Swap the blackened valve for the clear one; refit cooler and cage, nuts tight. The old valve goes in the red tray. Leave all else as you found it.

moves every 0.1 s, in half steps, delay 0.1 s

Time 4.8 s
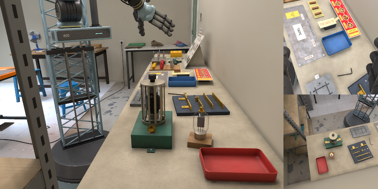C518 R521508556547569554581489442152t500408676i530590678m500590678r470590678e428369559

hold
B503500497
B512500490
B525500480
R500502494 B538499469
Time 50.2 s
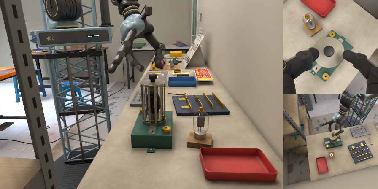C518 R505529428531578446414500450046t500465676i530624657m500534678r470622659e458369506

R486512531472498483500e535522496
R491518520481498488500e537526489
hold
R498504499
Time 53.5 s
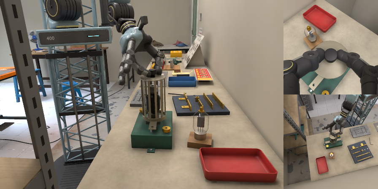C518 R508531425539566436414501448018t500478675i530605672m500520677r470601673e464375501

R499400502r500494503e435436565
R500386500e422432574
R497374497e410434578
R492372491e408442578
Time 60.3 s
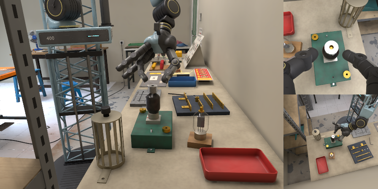C518 R511543428479576439405500533043t500465675i530624658m500531677r470623658e488389513

R490526480t500506499i500499501m500492498r500499501
R493512489t500500501i500503497m500499500r500501499
Rt500502500m500497500r500500501
Ri500504496m500504502r500502499
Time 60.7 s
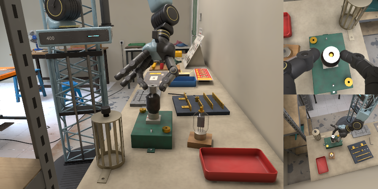C518 R509547425479576438405500533039t500466676i530621660m500529677r470624657e491392512

Rt500503500m500498501
Rt500504500i500504496m500496500
Rt500504500m500495500
Rt500504500m500495500
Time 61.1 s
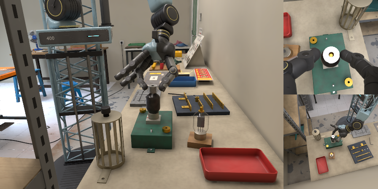C518 R509547425479576438405500532034t500469676i530620661m500526678r470624658e491392512

Rt500504500m500495500
Rt500504500m500495500
Rt500504501m500501500
Rt500500501m500498499
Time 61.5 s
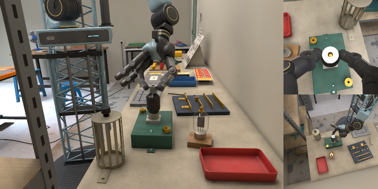C518 R509547425479576438405500532028t500473676i530620661m500524679r470624658e491392512

Rt500506498i500503498m500488496r500499501
Rt500512496i500499501m500477492r500496504
Rt500516493i500495504m500473489r500492507
Ri500491507r500491507
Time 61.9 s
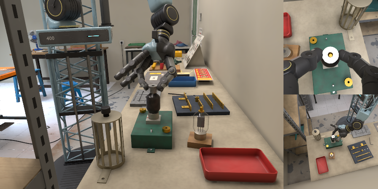C518 R509547425479576438405500532024t500474676i530620662m500522678r470620661e491392512

Rt500516494i500491506m500473489r500492506
Ri500492506r500492506
Ri500492505r500492505
Ri500492505r500493505
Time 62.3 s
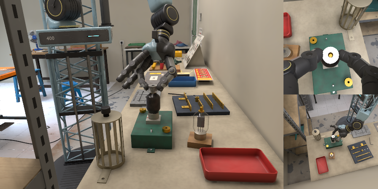C518 R509547425479576438405500532024t500475675i530609669m500522678r470610669e491392512

Ri500496502r500496502
R501488503i500496502r500496502
R501468503i500496502r500500499
R510460514i500495503
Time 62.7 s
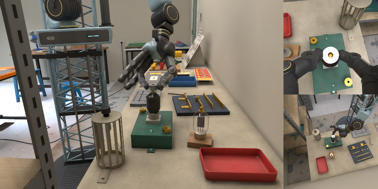C518 R510544426479576438405500532024t500475675i530603673m500522678r470600675e489390512

R527468534
R546500554i500496502e512502529
R560540570i500498500e542532532
R553582563e567564528
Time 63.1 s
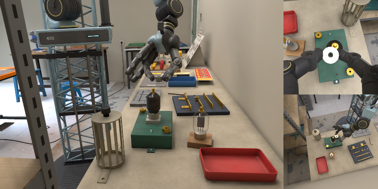C518 R518544436479576438405500532024t500475675i530598675m500522678r470601674e490390517

R535610541i500498500e577586516
R514616521i500497501e573592509
R509600511e557580506
R504576508e541564505
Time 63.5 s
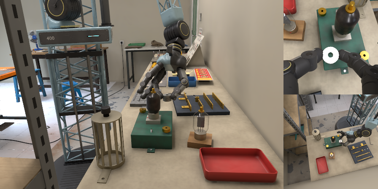C518 R523566442478576438406500533024t500475675i530595676m500522678r470601674e505408519

R503556505e528548503
R499536502e518530502
R500516500
R498506499t500508498m500486496r500504498
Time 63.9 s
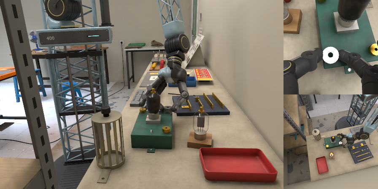C518 R524575442479576438405500533024t500475675i530595676m500522678r470601674e509415519

Rt500499500m500499500r500501500
Rm500501500
R500500500
Rt500500499m500501500
